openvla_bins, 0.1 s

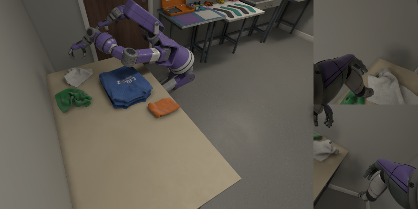R -475 -600 1555, -27 72 65, -92 0 -38, 46, tips 15 17 124, 21 77 126, 4 78 126, -13 78 122. L -556 -338 1278, -22 70 68, 96 3 29, 51, tips 15 -14 125, 21 -80 126, 4 -80 125, -13 -80 121. Base. Camera 1697, 2 -69 -73

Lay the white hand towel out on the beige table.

128 128 128 128 128 128 122 128 128 128 128 128 128 128 128 128 128 128 128 128 128 128 128 128 128 137 128 128 128 128 128 128 128 128 128 128 128 128 131 125 128
